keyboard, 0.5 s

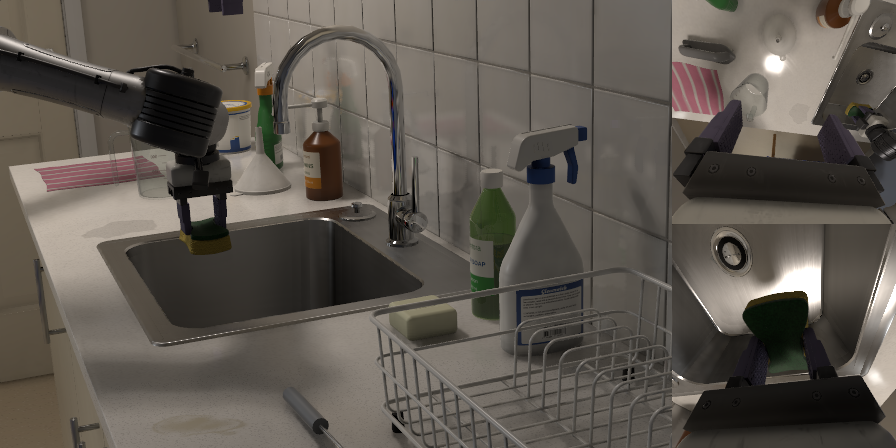R -240 466 1739, 0 100 0, -94 0 -33, 45. L -218 156 2151, 0 100 0, 34 0 -94, 94. Base. Camera 1432, -1 27 96, 100 6 0

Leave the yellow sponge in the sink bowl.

R> d9 f111 s16 x1
